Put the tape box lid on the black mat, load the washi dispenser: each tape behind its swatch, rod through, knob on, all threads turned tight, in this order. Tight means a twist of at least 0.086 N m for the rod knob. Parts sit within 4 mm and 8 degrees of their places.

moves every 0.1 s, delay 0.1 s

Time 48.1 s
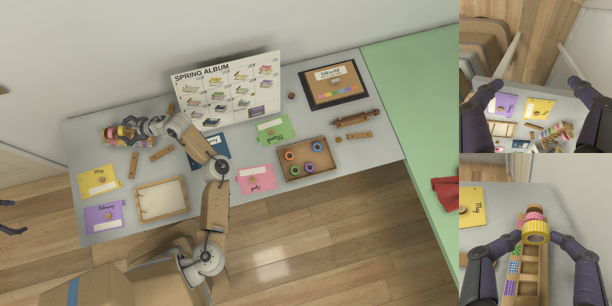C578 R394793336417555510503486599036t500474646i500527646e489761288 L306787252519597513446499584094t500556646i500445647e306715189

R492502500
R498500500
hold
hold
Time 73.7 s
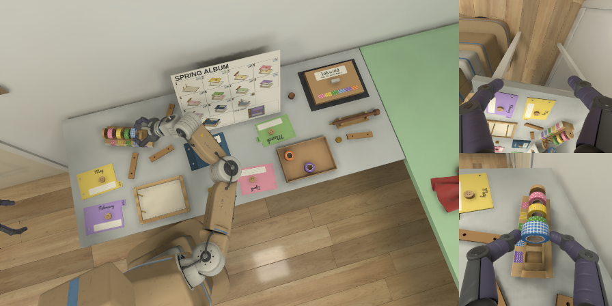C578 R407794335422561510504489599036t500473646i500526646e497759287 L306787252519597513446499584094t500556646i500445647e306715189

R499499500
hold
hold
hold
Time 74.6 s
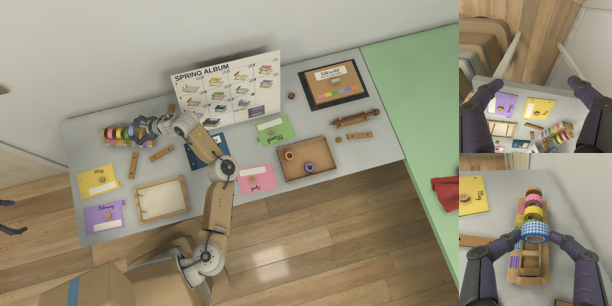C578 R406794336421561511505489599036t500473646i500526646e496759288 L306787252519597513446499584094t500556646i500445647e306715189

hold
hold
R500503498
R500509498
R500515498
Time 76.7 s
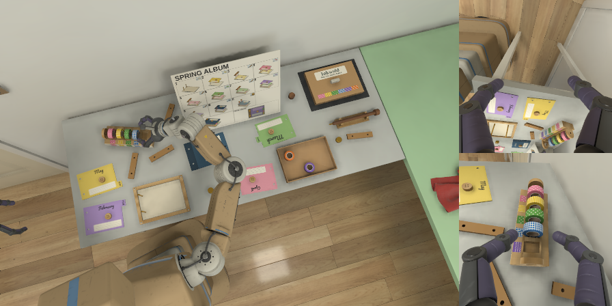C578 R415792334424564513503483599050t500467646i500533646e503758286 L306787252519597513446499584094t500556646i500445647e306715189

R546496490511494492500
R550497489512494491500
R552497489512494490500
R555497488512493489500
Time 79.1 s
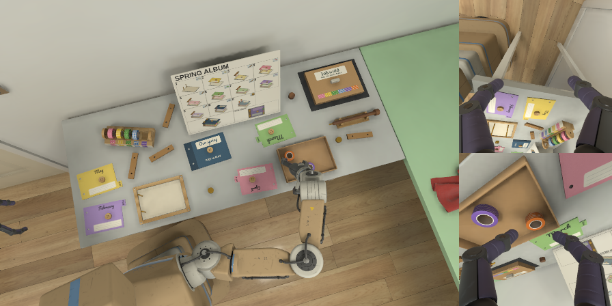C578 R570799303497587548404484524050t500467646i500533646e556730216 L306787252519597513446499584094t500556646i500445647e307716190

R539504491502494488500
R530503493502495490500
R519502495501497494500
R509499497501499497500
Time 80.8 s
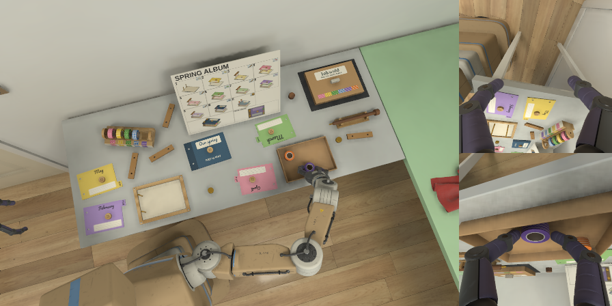C578 R587813300502586551400500505042t500471646i500529646e557735218 L306787252519597513446499584094t500556646i500445647e307716190

Rt500505500i500495500
Rt500501500i500497500
Rt500506498i500490497
R500495499t500511496i500482494
R500490499t500513496i500480494
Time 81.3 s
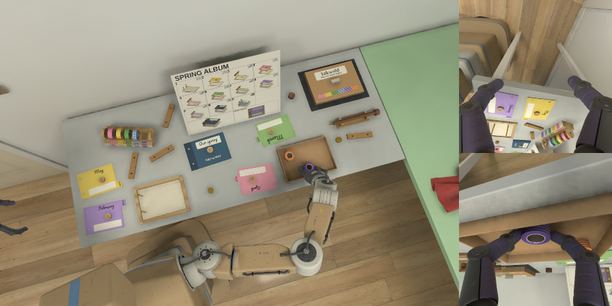C578 R587813300503586551400500505039t500473646i500528647e557735218 L306787252519597513446499584094t500556646i500445647e307716190

R500484499t500514496i500480494
R499480499
R499482498
R500487499t500513496
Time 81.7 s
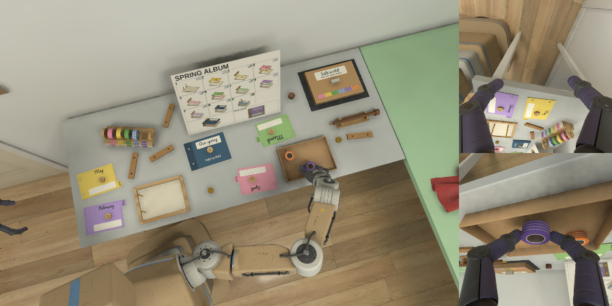C578 R587808301503586551400500505036t500474646i500526646e557732218 L306787252519597513446499584094t500556646i500445647e307716190

R500493499
hold
hold
hold
hold
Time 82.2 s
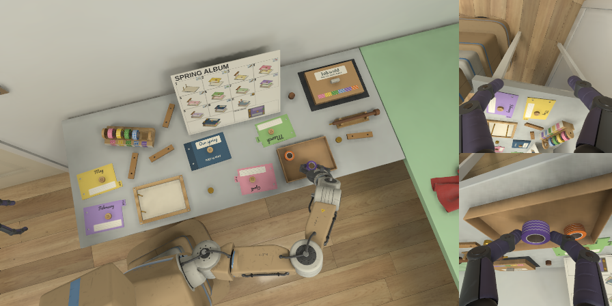C578 R587805300503586551400500505036t500474646i500526646e556731218 L306787252519597513446499584094t500556646i500445647e307716190

R499497499
hold
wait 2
R492495500500501502500e501504501
R483492502500503505500e500501499
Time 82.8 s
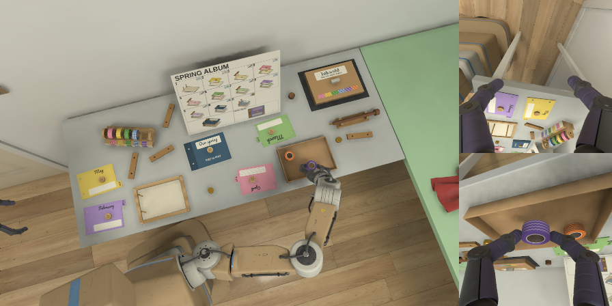C578 R587805301503586551400500505036t500474646i500526646e556731217 L306787252519597513446499584094t500556646i500445647e307716190

R473487504499505508500e499497501
R464484505498506511500e499497502
R457483506497507513500e500500504
R452483507497508515500e500501507
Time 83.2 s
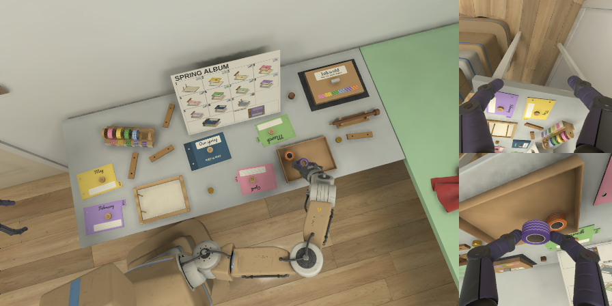C578 R575800303496586550401489512036t500474646i500526646e556730217 L306787252519597513446499584094t500556646i500445647e307716190

R449485508496509516500
R445487509495509517500
R442489510494510518500
R440490510493510518500
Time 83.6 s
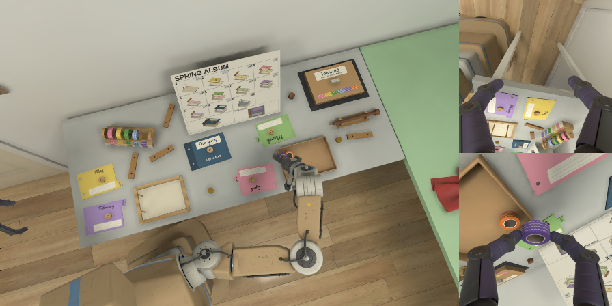C578 R553794307483587547409467527036t500474646i500526646e556731220 L306787252519597513446499584094t500556646i500445647e307716190

R437491510492510518500
R437493510492510518500
R436494511491511519500
R434494511490511519500
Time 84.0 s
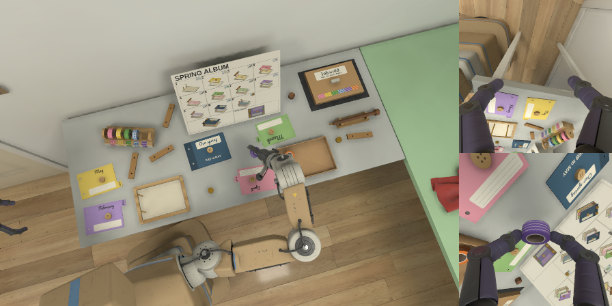C578 R526791313467585542426449545036t500474646i500526646e556736230 L306787252519597513446499584094t500556646i500445647e307716190

R434494511489510518500
R434494511488510518500
R435494510487510517500
R434495510486510517500
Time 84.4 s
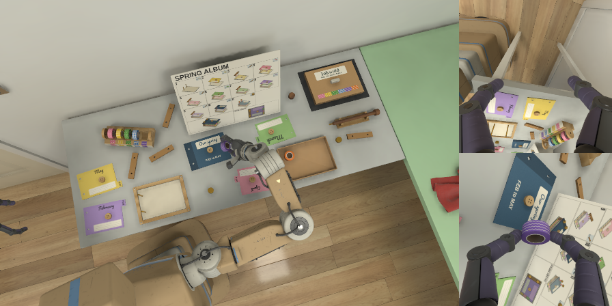C578 R496789319451580535450441564036t500474646i500526646e552742245 L306787252519597513446499584094t500556646i500445647e307716190

R435496511486509517500
R437496511486509516500
R437496511486508515500e469514534
R437498510485508514500e465514533
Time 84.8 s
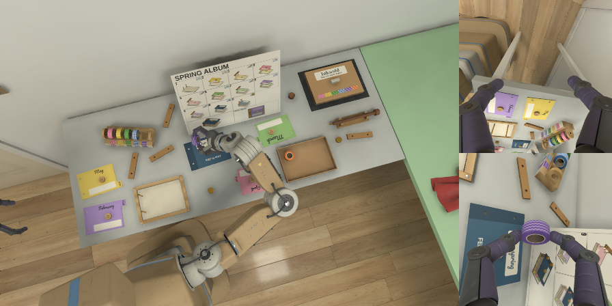C578 R468788325436572527475448581036t500474646i500526646e542751263 L306787252519597513446499584094t500556646i500445647e306716189

R439501510485507513500e463515530
R442504509485506513500
R447504508486506512500
R450507508486506510500
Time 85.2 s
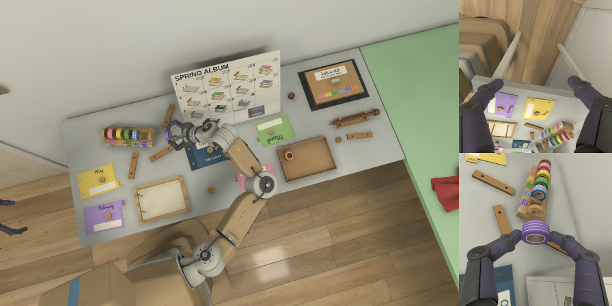C578 R440789330424563518493465593036t500474646i500526646e526757276 L306787252519597513446499584094t500556646i500445647e306716189

R455509507487505509500
R460510506489504508500
R469509505492503506500
R481505503495502504500
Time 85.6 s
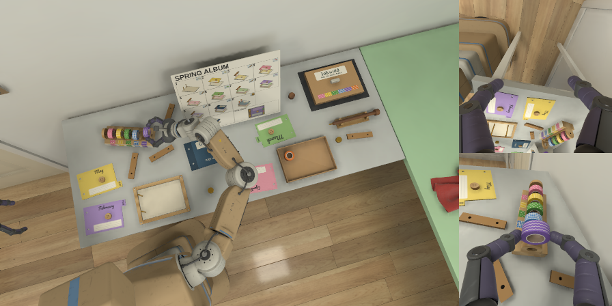C578 R419792334417554512504485599036t500474646i500526646e511763283 L306787252519597513446499584094t500556646i500445647e306716189

R491502500
hold
hold
R501498499
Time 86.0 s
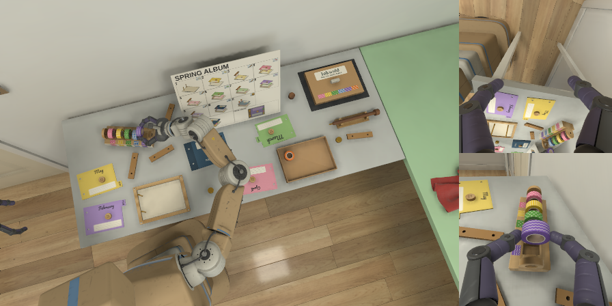C578 R414794335415552511506489599036t500474646i500526646e506764284 L306787252519597513446499584094t500556646i500445647e306716189

hold
hold
hold
R501499498
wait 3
R501503498 L505495491
R501508498500500501500 L510490481e495491482
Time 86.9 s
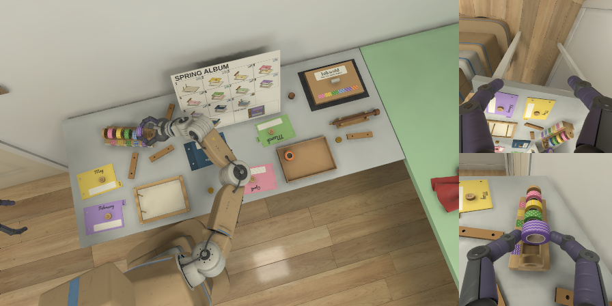C578 R414794336415552511506489599036t500474646i500526646e507764284 L306787252519597513446499584094t500556646i500445647e306716189

R502514498 L515484469e492487470
R502517498 L519481463e493486466
R501516498 L517484468e496489472
R500513499 L512489477
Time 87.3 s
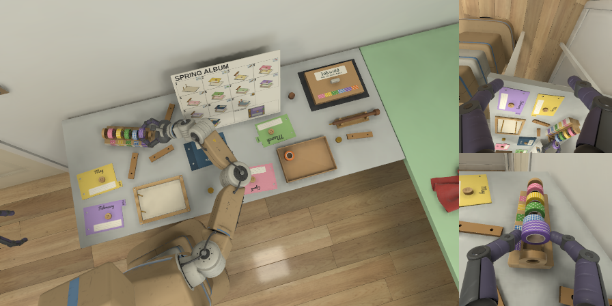C578 R415800335415551511506489599036t500474646i500526646e507767283 L312781241518597513446499584094t500556646i500445647e302710176

R500508499 L506494488
R500505499t500510497i500485496
R500502499t500503499i500495499
Rt500499500i500501500 L501499499
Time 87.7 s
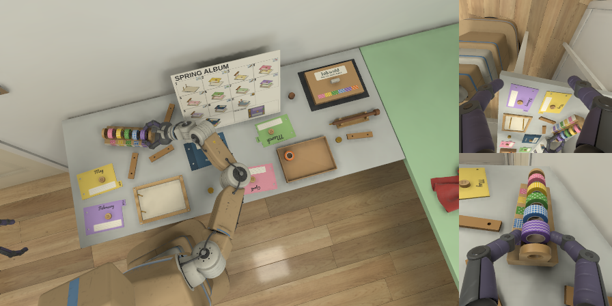C578 R415805335415551511506489599036t500474646i500526646e507769283 L315779235519597513446499584094t500556646i500445647e301709170

R500497498t500497500i500503500
R501494498t500495500i500505500
R503487499t500496500
R504480498t500497500
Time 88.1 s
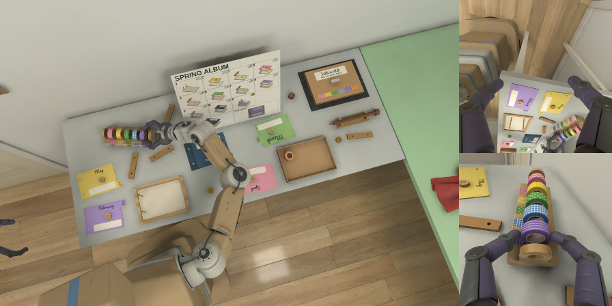C578 R415805335415551511506489599043t500470646i500530646e507769283 L315779235519597513446499584094t500556646i500445647e301709170

R506474496
R508469493t500499500
R511467484i500501500
R515467476
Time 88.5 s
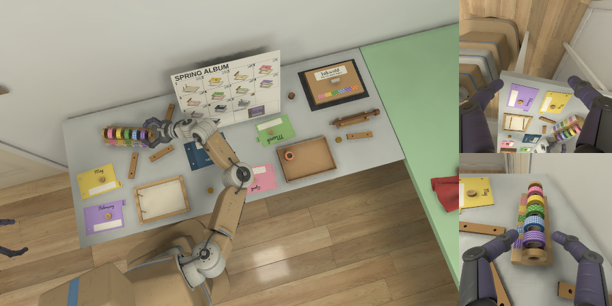C578 R417795334415551511506489599048t500467646i500532646e510765283 L315779235519597513446499584094t500556646i500445647e301709170

R517467471
R517468469
R513475474
R509483481
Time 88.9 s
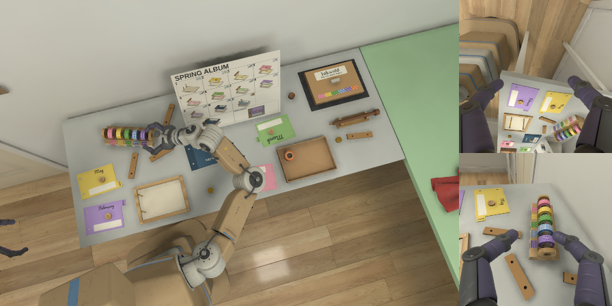C578 R424781323415551512507489599049t500467646i500533646e520762279 L315779235519597513446499584094t500556646i500445647e301709170

R504492490
hold
hold
R500498499
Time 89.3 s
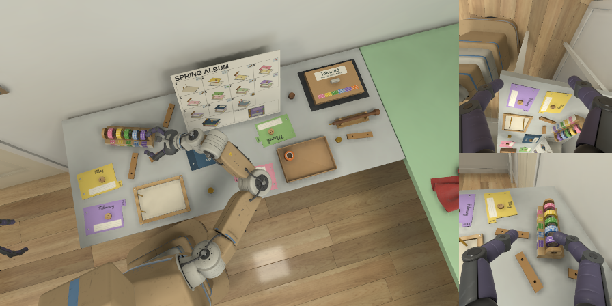C578 R426777318415551511506489599049t500467646i500533646e524761277 L315779235519597513446499584094t500556646i500445647e302709170

hold
B500497499
B501492497
B502485495
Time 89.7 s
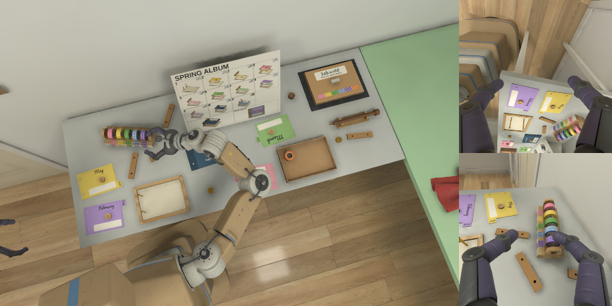C578 R426776318415551511506489599049t500467646i500533646e524761277 L315779235519597513447499584094t500556646i500445647e302709171

B503479494
B503473492
B503467489
B504462487
